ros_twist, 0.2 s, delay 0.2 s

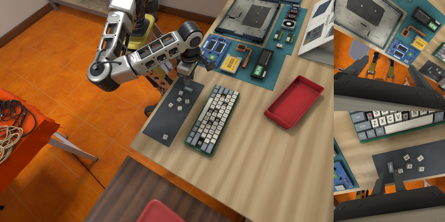R 297 -370 889, 0 0 -100, -28 -96 0, 24. L 403 -14 1090, 0 0 -100, 0 -100 0, 110. Base. Camera 363 -791 1424, -20 43 -88, 97 23 -11

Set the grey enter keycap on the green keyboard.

right_twist: {linear: {x: -0.002, y: -0.004, z: -0.016}, angular: {x: 0.00, y: 0.00, z: 0.00}}
right_gripper: {position: 0.024}
left_twist: {linear: {x: 0.000, y: 0.000, z: 0.000}, angular: {x: 0.00, y: 0.00, z: 0.00}}
left_gripper: {position: 0.110}
cmd_vel: {linear: {x: 0.000, y: 0.000}, angular: {z: 0.00}}
